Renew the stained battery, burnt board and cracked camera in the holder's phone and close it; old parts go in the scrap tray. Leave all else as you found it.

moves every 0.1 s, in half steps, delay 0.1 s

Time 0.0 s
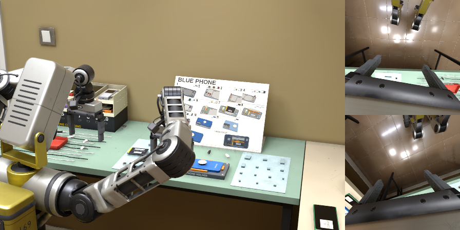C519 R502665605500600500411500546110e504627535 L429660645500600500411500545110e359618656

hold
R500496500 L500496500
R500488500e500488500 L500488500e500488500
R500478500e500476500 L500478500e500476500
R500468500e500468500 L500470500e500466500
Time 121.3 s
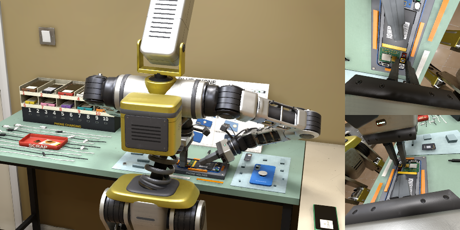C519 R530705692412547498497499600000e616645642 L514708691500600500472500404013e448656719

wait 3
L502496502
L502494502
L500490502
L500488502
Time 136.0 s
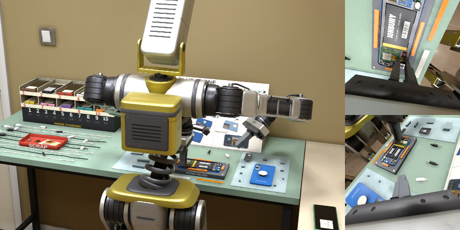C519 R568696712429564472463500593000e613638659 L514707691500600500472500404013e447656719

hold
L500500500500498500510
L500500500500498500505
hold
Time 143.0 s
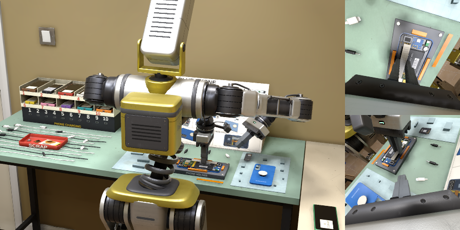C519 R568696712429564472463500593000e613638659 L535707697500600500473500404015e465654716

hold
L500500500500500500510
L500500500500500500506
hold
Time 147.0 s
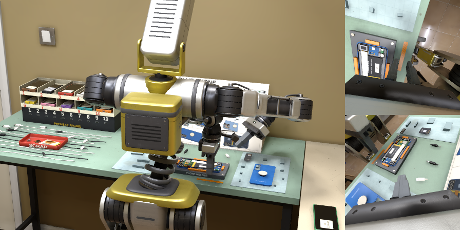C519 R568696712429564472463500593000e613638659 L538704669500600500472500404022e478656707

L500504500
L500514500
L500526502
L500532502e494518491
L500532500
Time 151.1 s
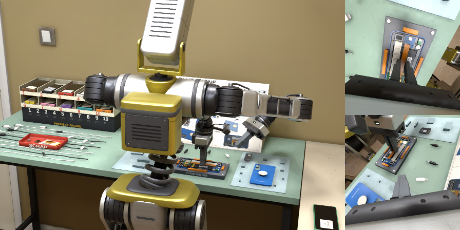C519 R568696712429564472463500593000e613638659 L533707693500600500473500404011e465654716

L500500500500500500506
hold
hold
hold
L500496500
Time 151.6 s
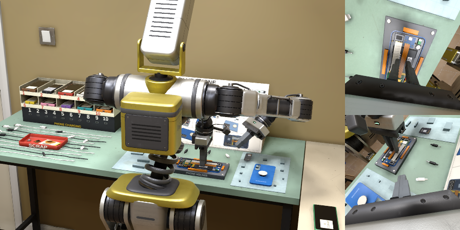C519 R568696712429564472463500593000e613638659 L533707693500600500473500404017e465654716

L500492500
L500492500
L500496500500500500483
L500498498
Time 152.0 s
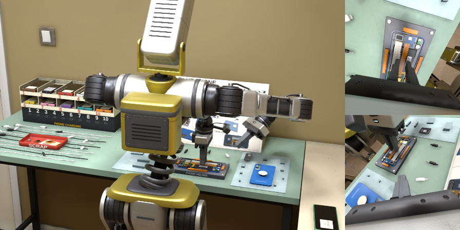C519 R568696712429564472463500593000e613638659 L533706693500600500473500404000e465653716

L499500496
L500506498
L500512500e499512494
L500512500
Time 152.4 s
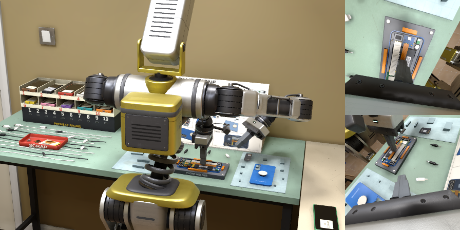C519 R568696712429564472463500593000e613638659 L533707692500600500473500404000e465654715

L500512500
L500514500
L500516498
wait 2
R507504505503506493540 L500500498
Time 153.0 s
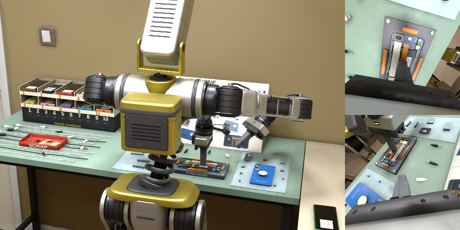C519 R567696712429564472463500593000e613638659 L533708692500600500473500404000e465655715

R514508508505512483540 L498486500500502500540
R518508509509522470540 L494474503500510500540
R520508511511534458540 L487472508500520500540
R524510512510540450533 L473478521500536500528
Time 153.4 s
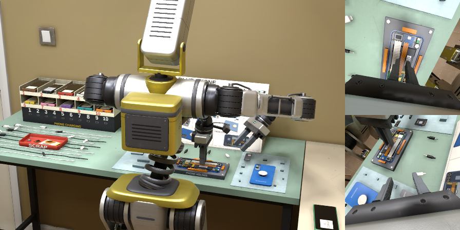C519 R571698714442580487480501598080e616633653 L532703693500600500465500406040e464652717

R525512514507540446500 L455486534500552500500
R523512516502542443500 L444492542500562500500
R525510516498542443500 L438496543500566500500
R522510512496538452500 L437500545500568500500
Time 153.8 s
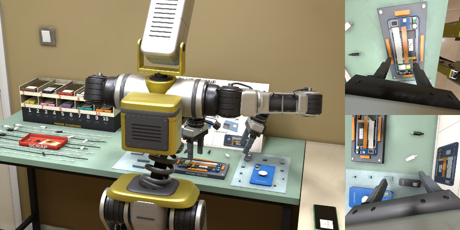C519 R577701717479598502511501599085e617628652 L520701702501600501428501431058e451647723

R518508511495532460500 L437502545498570502500
R518508509496520474500 L439504545498570502500
R518508509496510487500 L439504545500570500500
R511506504 L439504545500568500500
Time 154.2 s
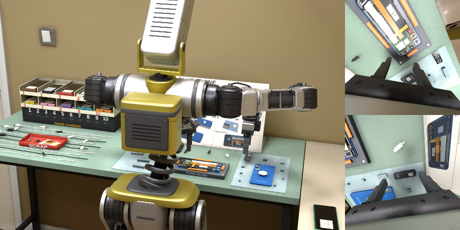C519 R581702719500600500528500596085e615627658 L507702712500600500403500477058e436641725

L441506545500566500500
L448506537500560500500
L456504530500548500500
L468502524500530500500
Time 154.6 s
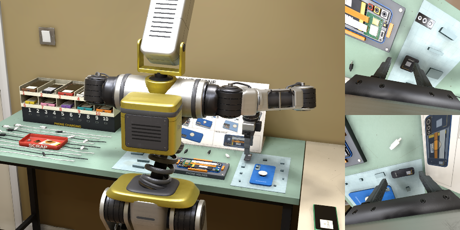C519 R581703719500600500528500596085e615627659 L496703720501600500402501518058e423637725

L476502516500514502500
L489502508
L496500503
L500500500500500500500
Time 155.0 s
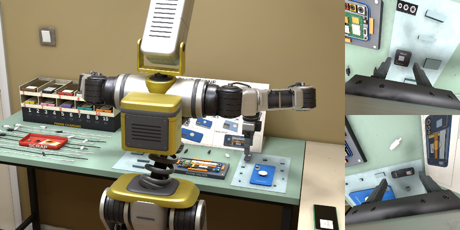C519 R581703719500600500528500596085e615627659 L492703723500600500404500528058e421637724

hold
L500502500
L500512502
L500526502
L502532500
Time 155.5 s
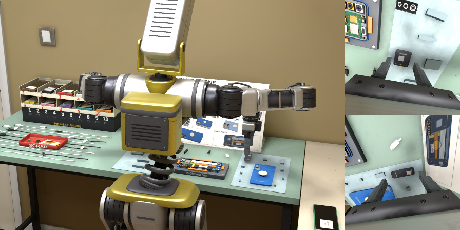C519 R581703719500600500528500596085e615627659 L492706723500600500404500528058e421638724

L500532500
L500524500500498500500
L500516500
L500508502
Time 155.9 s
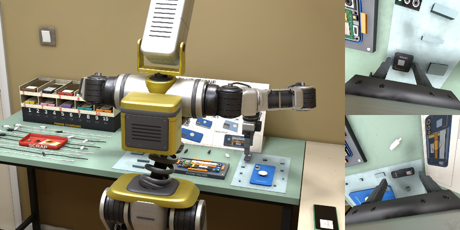C519 R581703719500600500528500596085e615627659 L492711723500600500404500527058e421641723

L500504500
hold
hold
L500500500500500500487
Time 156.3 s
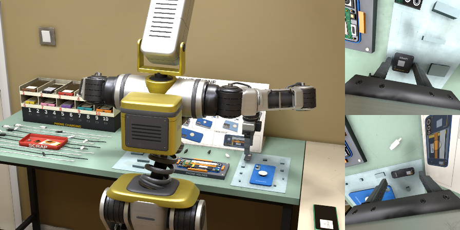C519 R581703719500600500528500596085e615627659 L492712723500600500404500527058e422641723

hold
hold
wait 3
L502480498
L507458493
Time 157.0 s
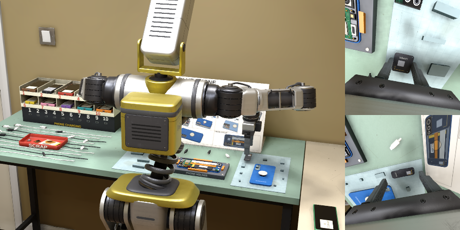C519 R581703719500600500528500596085e615627659 L492711723500600500404500527048e421640723

L527446477
L549448457500502500500
L567464444
L574486434
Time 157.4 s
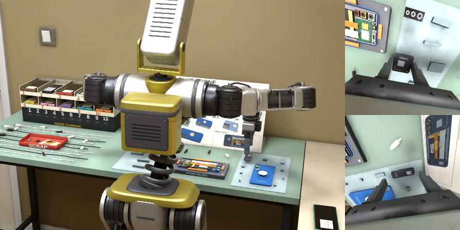C519 R581703719500600500528500596085e615627659 L500700716500600500404500528048e431637726

L572500437
L567506442
L551506455
L533504470
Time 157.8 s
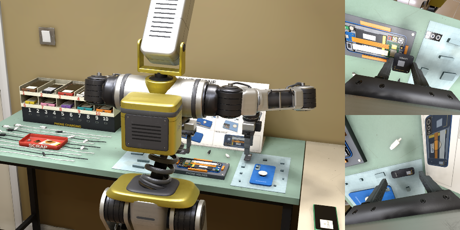C519 R581703719500600500528500596085e615627659 L516700701500600500404500528048e448640725

L516504485
hold
L500500500
hold
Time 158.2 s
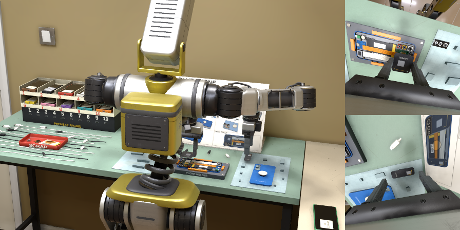C519 R581703719500600500528500596085e615627659 L518701700500600500404500528048e451641725

hold
L500510500
L498520500
L498526500
L500524500
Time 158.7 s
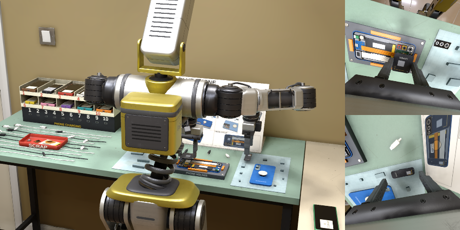C519 R581703719500600500528500596085e615627659 L518704700500600500404500528048e450643724

L500518500
L500512500
L500506500
L500502500
